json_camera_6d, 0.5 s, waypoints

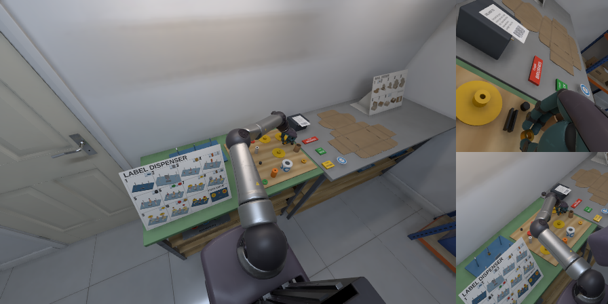R 378 -71 1004, 0 66 75, 98 -16 14, 11, tips 15 33 124, 24 59 125, 6 60 125, -9 40 60, -21 40 54. Base. Camera 763, 0 -66 -75
{"arm": {"position": [0.378, -0.071, 1.004], "rotation": [-0.209, -0.731, 0.649, 0.978, -0.155, 0.140], "gripper": 0.011, "thumb": [0.015, 0.033, 0.124], "index": [0.024, 0.059, 0.125], "middle": [0.006, 0.060, 0.125], "ring": [-0.009, 0.040, 0.060], "little": [-0.021, 0.040, 0.054]}, "base": [0.000, 0.000, 0.000]}

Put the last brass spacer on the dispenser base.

{"arm": {"position": [0.315, -0.075, 0.978], "rotation": [-0.584, -0.606, 0.539, 0.812, -0.437, 0.388], "gripper": 0.000, "thumb": [0.015, 0.041, 0.122], "index": [0.023, 0.056, 0.124], "middle": [0.006, 0.055, 0.123], "ring": [-0.010, 0.041, 0.057], "little": [-0.021, 0.041, 0.052]}, "base": [0.000, 0.000, 0.000]}
